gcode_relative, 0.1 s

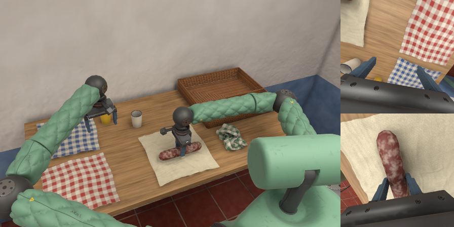R 646 -59 42, 0 -1 -100, 100 -10 0, 46. L 823 250 182, 0 0 -100, 0 100 0, 110. Base. Camera -130 466 1019, 67 -40 -63, -48 -87 4

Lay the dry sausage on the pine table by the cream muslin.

T1 G91 G1 X0.2 Y0.0 Z-3.3 A0.0 B0.0 C0.0 S43.8
